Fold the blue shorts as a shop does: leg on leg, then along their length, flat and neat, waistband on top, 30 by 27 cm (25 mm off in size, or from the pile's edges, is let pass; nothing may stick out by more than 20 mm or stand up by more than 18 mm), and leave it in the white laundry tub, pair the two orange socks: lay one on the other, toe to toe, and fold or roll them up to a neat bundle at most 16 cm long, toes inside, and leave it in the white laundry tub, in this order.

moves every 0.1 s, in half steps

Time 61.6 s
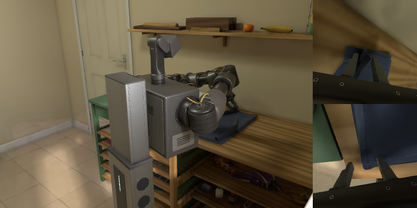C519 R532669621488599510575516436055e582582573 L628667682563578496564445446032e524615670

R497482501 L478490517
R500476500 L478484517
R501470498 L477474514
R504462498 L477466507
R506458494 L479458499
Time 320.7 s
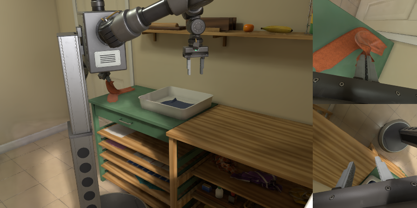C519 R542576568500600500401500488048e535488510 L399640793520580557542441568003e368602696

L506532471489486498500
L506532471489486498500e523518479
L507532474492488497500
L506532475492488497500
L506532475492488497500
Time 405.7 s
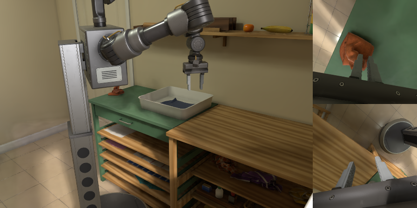C519 R542595568500600500401500488048e536506510 L417650821500600499590500457012e405585752

L504522505500514500500
L505528503500512500500
L502526501502510501500
L498520499
L494514494
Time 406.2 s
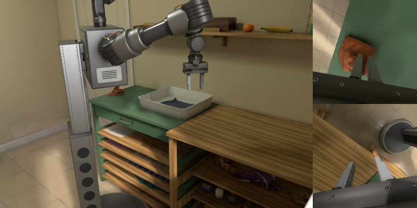C519 R543595568500600500401500488048e536506510 L417656821499600500587501450012e405584753

L492512490501502498500
L490512486
L487512487
L487510487
L485510486
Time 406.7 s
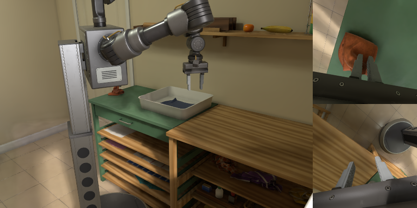C519 R542595568500600500401500488048e536506510 L415659819500600500586500449012e403587751

L486508484
L486508484
L485508483
L485508483
L483506485
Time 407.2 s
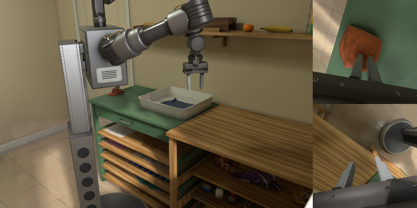C519 R542595568500600500401500488048e536506510 L411661814500600500586500449012e400591748

L483504485
L483504485
L486504484e496518488
L485502486e499520487
L487500487
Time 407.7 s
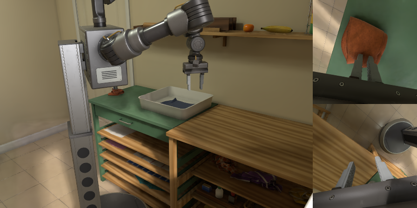C519 R542595568500600500401500488048e535506510 L407662811500600500586500449012e398595745

L487500490
L493502493
hold
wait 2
L498500496
L495504492
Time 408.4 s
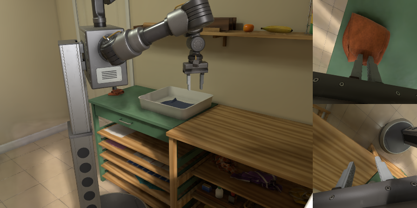C519 R543595568500600500401500488048e535506510 L406662810500600500586500449012e397596744

L494508491
L494508491
L494508491
L495508492
L497504493
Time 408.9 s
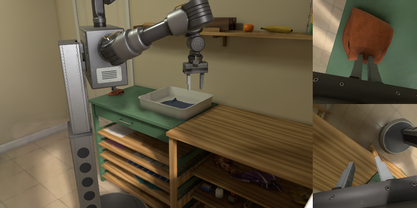C519 R542595568500600500401500488048e535506510 L404664808500600500586500449012e396598743

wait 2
L500500500
hold
L500496500
L500490500
L501484503
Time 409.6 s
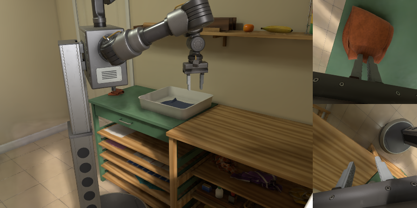C519 R542595568500600500401500488048e535506510 L404663807500600500586500449012e396598743

L500480500e511498502
L500480500500500500508e516502501
L502482501e516504501
L504480505500500500533e516498505
L505478508e517494506
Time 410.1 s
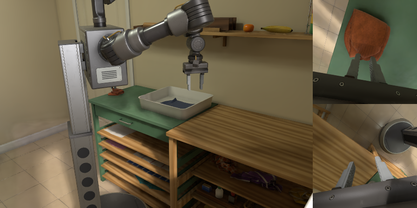C519 R542595568500600500401500488048e535506510 L404659808500600500586500449023e399598743

L509480513499500502540e514490508
L511482516
L513488517500500500536
L513494517
L513500517500500500526
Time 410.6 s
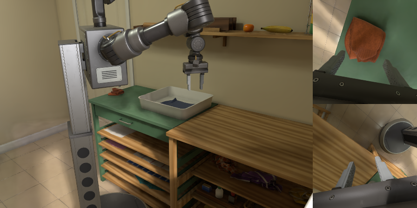C519 R543595568500600500401500488048e536506510 L407655811500600500586500449092e401595746

L510502518
L509504515
L508506514
L505506510
hold
